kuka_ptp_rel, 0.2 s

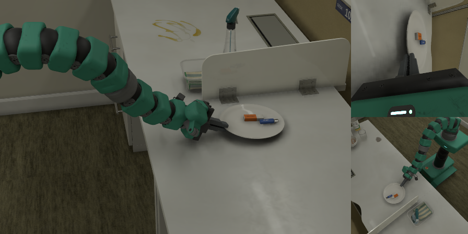R joints -33 19 25 22 -13 -10 69, 812 145 775, 87 16 -46, 45 8 89, 4. Torso joints 223. Camera 412 -1274 1778, 15 82 -55, 98 -18 -1

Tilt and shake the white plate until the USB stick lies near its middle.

GRIP(0.0)
